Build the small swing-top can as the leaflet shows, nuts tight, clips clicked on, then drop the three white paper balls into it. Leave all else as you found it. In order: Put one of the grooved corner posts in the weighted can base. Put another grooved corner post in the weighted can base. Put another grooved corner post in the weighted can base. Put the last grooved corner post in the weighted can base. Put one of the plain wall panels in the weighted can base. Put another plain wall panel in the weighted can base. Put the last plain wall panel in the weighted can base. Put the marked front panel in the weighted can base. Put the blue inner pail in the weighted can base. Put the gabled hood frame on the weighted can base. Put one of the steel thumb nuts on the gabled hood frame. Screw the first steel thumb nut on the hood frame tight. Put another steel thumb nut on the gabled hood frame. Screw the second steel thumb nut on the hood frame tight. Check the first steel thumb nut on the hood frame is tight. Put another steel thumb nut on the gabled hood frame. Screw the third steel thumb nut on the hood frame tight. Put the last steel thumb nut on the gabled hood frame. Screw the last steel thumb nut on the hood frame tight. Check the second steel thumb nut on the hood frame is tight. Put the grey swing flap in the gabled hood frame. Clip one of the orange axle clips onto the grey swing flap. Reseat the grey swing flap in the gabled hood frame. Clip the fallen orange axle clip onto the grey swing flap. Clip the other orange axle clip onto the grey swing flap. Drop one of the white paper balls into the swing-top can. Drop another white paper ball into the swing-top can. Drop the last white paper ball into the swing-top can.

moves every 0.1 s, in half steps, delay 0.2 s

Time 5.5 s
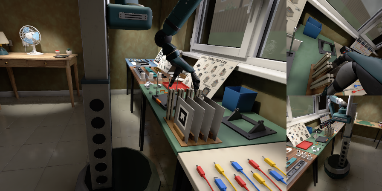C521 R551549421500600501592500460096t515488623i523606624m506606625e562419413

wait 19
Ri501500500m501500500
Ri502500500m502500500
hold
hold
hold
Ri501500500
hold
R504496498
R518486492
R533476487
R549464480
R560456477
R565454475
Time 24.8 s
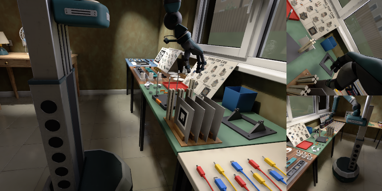C521 R562532424507596473597500526033t515523625i524570625m506570626e509395429

R500526500
hold
hold
hold
hold
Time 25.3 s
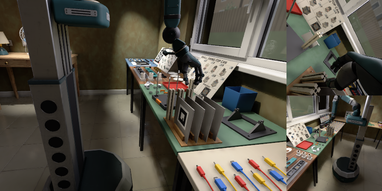C521 R561544423507596473597500526033t515523625i524570625m506570626e515405428

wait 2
R500528500
R500556500
R502556501
R502538501501502498500
R500518500
R498506499500500500500
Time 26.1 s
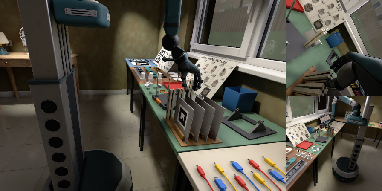C521 R562553423507596473597500526033t515523625i524570625m506570626e519413428

hold
Rt500506500i500495500m500494500
hold
Rt500506500i500495500
Rt500505500i500495500m500495500
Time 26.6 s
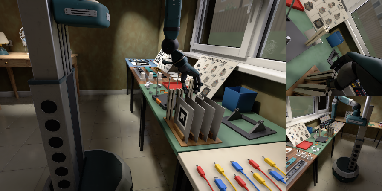C521 R562555423507596473597500525033t515523625i524570625m506570626e519416427

Rt501506498i500497499m500497498
Rt501514496i499494498m500493497
Rt502522492i498491497m500490495
hold
Rt502521493i499490497
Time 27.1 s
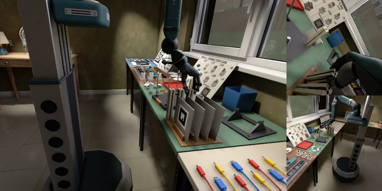C521 R561555423507596473597500525020t515529624i524564625m506564625e519416427

Rt502521493i499489497m499488496
hold
R500496500
R500484500
R500468500
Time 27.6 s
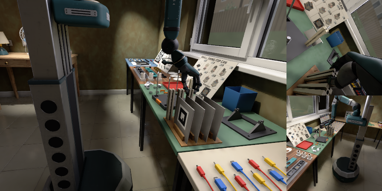C521 R561555423507596473597500525018t515530624i524563625m506564625e520416427

R500444500t501519493i499491497m500490495
R500424500
R498410499t501518494i499492497m499491496
R498404499
R500402500t502520493i498492497m499490496
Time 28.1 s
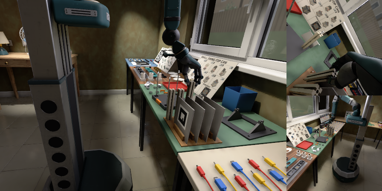C521 R562543423507596473597500525018t515530624i524563625m507563625e515405428

R501402503t502522493i498491497m500489496
R502404513500496500500
R506410529500492500500
R510424554499488502500i499490497m499489495
R513440577499482502500
